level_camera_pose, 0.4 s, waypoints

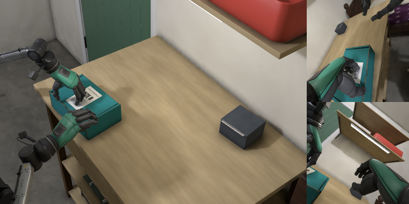R -208 1004 983, 65 48 59, 35 -88 33, 22, tips 15 29 125, 21 65 126, 4 65 125, -12 66 122, -28 68 109. L -310 1076 1164, -12 99 3, -98 -12 15, 55, tips 15 -11 125, 21 -81 125, 5 -81 125, -12 -83 122, -28 -85 109. Base. Camera 1978, 0 68 73, 100 0 0
R448751496565548559535412533022t500500500i500500500m500500500r500500500l500500500 L422769541488599503402488515055t500500500i500500500m500500500r500500500l500500500 B500500500

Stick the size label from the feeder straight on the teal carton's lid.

Rt499499500 L428770547487599503402487515057i500499500m499498500
